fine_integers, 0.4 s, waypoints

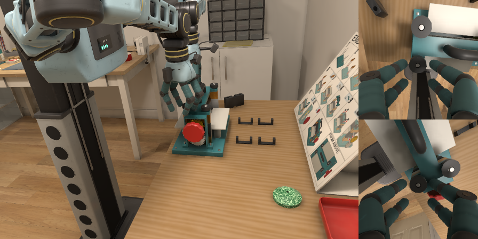R 358 -105 944, 0 1 -100, 89 -45 0, 35, tips 19 -26 131, 19 25 131, -19 24 131, -19 -25 131. L 348 79 944, 0 0 -100, 8 -100 0, 34, tips 18 25 131, 19 -25 131, -19 -25 131, -19 25 131. Base. Camera 546 -757 1257, -26 85 -46, 96 24 -10
35780,-10452,94409,-26658,-16498,-48,3493,1852,-2566,13105,1857,2547,13123,-1857,2415,13060,-1857,-2457,13098,34794,7895,94396,31360,1292,-23,3379,1837,2507,13105,1857,-2492,13119,-1857,-2514,13069,-1857,2523,13086,0,0,0

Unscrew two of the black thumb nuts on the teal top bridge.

34777,-8880,94423,-31383,447,72,3483,1851,-2546,13101,1857,2546,13115,-1857,2444,13067,-1857,-2488,13105,35704,9608,94373,27146,-15788,-15,3365,1836,2448,13101,1857,-2467,13117,-1857,-2524,13064,-1857,2534,13080,8,14,-3
